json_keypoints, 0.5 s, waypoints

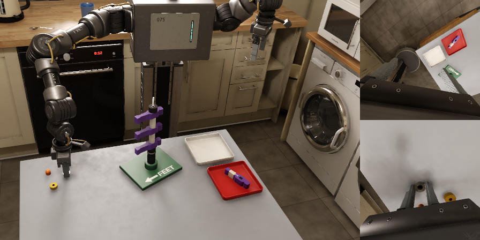R 531 -486 15, 0 0 -100, 100 3 0, 26. L 401 279 428, 0 0 -100, 78 -63 0, 110. Camera 1638 -355 1050, -78 22 -58, 22 97 7
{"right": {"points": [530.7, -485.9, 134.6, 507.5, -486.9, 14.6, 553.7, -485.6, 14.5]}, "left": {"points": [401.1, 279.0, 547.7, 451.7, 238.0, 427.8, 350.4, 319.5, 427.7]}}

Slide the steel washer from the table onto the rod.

{"right": {"points": [533.1, -476.9, 194.6, 522.6, -476.9, 74.6, 542.8, -476.2, 74.5]}, "left": {"points": [401.4, 279.4, 548.6, 452.0, 238.3, 428.7, 350.7, 319.8, 428.5]}}
